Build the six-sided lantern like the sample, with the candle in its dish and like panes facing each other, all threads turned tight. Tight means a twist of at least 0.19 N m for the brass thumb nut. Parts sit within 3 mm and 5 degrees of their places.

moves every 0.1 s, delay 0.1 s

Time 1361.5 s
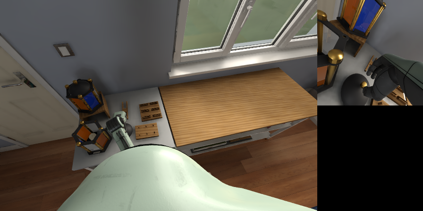C555 R436702351501600500479500598036t520529648i531583650m508584650r487549579e493662253

R500504500
R500510500
R500515500
R500517500
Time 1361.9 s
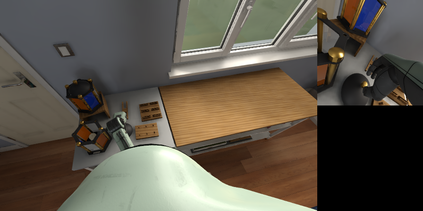C555 R436704352501600500479500598036t520529648i531583650m508584650r487549579e493662252

R500515499
R500510499
hold
hold
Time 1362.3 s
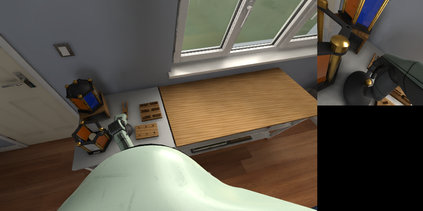C555 R436710351501600500479500598036t520529648i531583650m508584650r487549579e494662251

Rt500501500m500499500
R500500500t500504500i500496500m500495500
hold
Rt500504500m500495500
